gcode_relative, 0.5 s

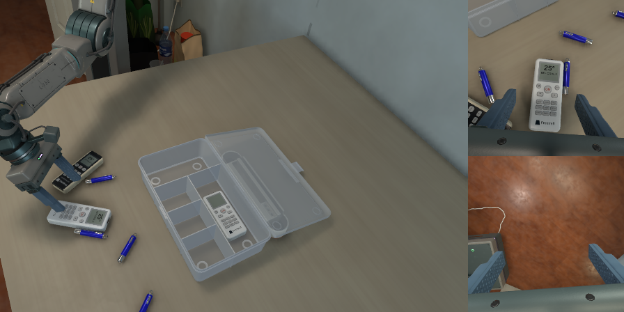R 528 -711 1083, 0 0 -100, 0 -100 0, 110. L 694 343 847, -4 52 -86, 99 14 4, 77. Camera 1099 731 1566, -67 -6 -74, -25 96 14

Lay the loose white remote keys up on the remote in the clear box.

T1 G91 G1 X0.0 Y0.1 Z0.0
T2 G91 G1 X1.3 Y-2.8 Z-2.0 A0.6 B1.1 C-0.3 S77.0
